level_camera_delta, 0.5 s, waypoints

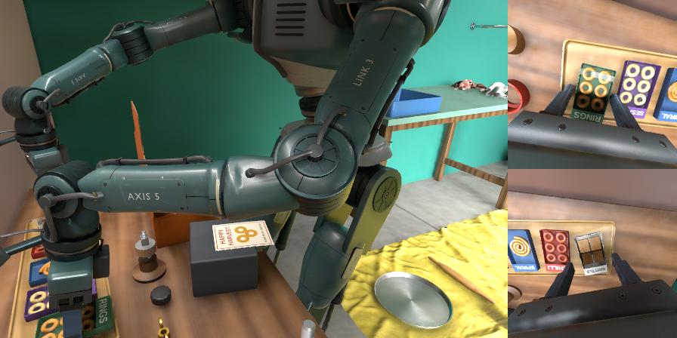R -434 340 613, 0 100 0, -68 0 73, 69. L -261 390 341, -15 98 -8, -41 1 91, 68. Base. Camera 413, 0 40 92, 100 0 0

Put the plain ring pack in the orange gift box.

R500500501499499500500 L500501501500500501495 B500500500
